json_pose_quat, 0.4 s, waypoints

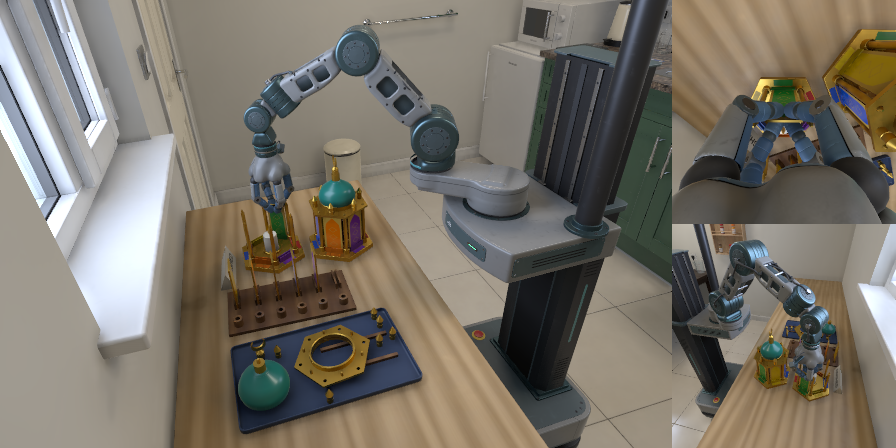R 572 -281 127, 0 0 -100, -25 97 0, 7, tips 0 -13 156, 13 0 156, 0 13 156, -13 0 156. Base. Camera 664 800 730, -20 -82 -54, -96 28 -7
{"arm": {"position": [0.572, -0.281, 0.127], "rotation": [0.001, -0.125, 0.992, 0.001], "gripper": 0.007, "thumb": [0.000, -0.013, 0.156], "index": [0.013, 0.000, 0.156], "middle": [0.000, 0.013, 0.156], "ring": [-0.013, 0.000, 0.156]}, "base": [0.000, 0.000, 0.000]}

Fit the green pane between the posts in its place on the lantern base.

{"arm": {"position": [0.572, -0.281, 0.126], "gripper": 0.033, "thumb": [0.000, -0.027, 0.157], "index": [0.027, 0.000, 0.157], "middle": [0.000, 0.027, 0.157], "ring": [-0.028, 0.000, 0.157]}}
